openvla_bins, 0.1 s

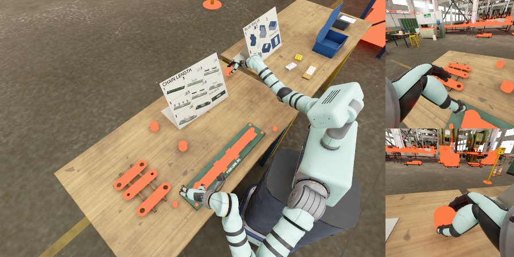R 256 -408 1533, -63 56 54, -21 -79 58, 39, tips 12 12 104, 18 64 105, 3 63 106. L 1 238 896, -8 -7 99, 99 -10 7, 67, tips 13 0 105, 18 -79 106, 3 -79 106. Base. Camera 1916, 0 -59 -81

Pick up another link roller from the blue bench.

128 126 125 128 128 128 78 128 128 128 128 128 128 128 128 128 128 128 128 128 128 128 211 128 128 128 128 128 128 128 128 128 128 128 128
